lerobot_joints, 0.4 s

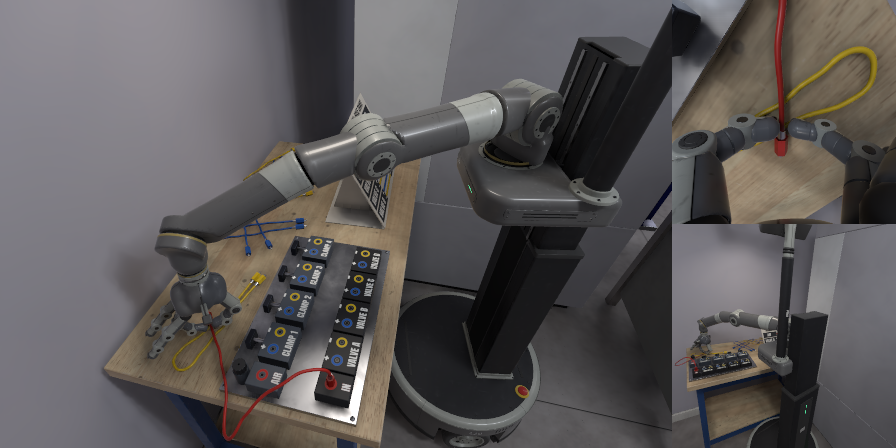R joints -28 84 -13 30 -5 74 -29, 772 329 13, 5 5 -100, 88 46 7, 8, tips 0 -17 157, 30 124 158, 0 14 159, -30 125 157. Torso joints 867. Base. Camera 430 793 747, 6 -76 -65, -100 -6 -2
{"j1.pos": -27.9, "j2.pos": 83.7, "j3.pos": -13.3, "j4.pos": 30.1, "j5.pos": -4.8, "j6.pos": 74.4, "j7.pos": -28.6, "grip.pos": 5, "thumb_x.pos": 0.0, "thumb_y.pos": -16.6, "thumb_z.pos": 157.0, "index_x.pos": 30.3, "index_y.pos": 123.7, "index_z.pos": 157.5, "middle_x.pos": 0.0, "middle_y.pos": 14.5, "middle_z.pos": 159.3, "ring_x.pos": -30.3, "ring_y.pos": 124.8, "ring_z.pos": 156.7, "t1.pos": 867.4, "forward.pos": 0.0, "left.pos": 0.0, "turn_left.pos": 0.0}

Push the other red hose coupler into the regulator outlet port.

{"j1.pos": -27.7, "j2.pos": 84.2, "j3.pos": -13.3, "j4.pos": 29.5, "j5.pos": -4.9, "j6.pos": 74.6, "j7.pos": -28.6, "grip.pos": 0, "thumb_x.pos": 0.0, "thumb_y.pos": -11.9, "thumb_z.pos": 157.4, "index_x.pos": 30.3, "index_y.pos": 124.4, "index_z.pos": 156.8, "middle_x.pos": 0.0, "middle_y.pos": 10.5, "middle_z.pos": 160.3, "ring_x.pos": -30.3, "ring_y.pos": 125.0, "ring_z.pos": 156.4, "t1.pos": 867.4, "forward.pos": 0.0, "left.pos": 0.0, "turn_left.pos": 0.0}
